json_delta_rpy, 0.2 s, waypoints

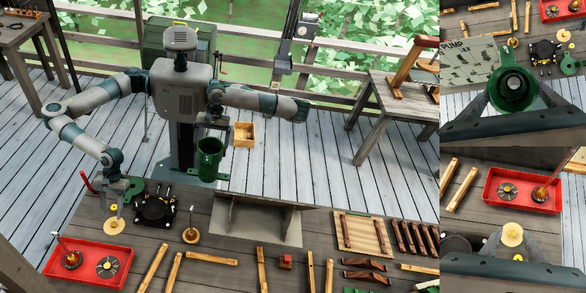R 719 -146 89, 44 0 -90, 1 -100 0, 55. L 467 222 299, 26 0 -97, 0 -100 0, 112. Base. Camera 1307 310 1206, -69 -4 -72, -14 99 8

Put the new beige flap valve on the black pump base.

{"right": {"position": {"x": -3.8, "y": -1.4, "z": -17.4}, "rotation": {"roll": 0.0, "pitch": 0.8, "yaw": -0.3}}, "left": {"position": {"x": -1.1, "y": -0.1, "z": 5.9}, "rotation": {"roll": 0.2, "pitch": -0.2, "yaw": 0.0}, "grip": 0.79}, "base": {"forward": 0.0, "left": 0.4, "turn_left": 0.0}}
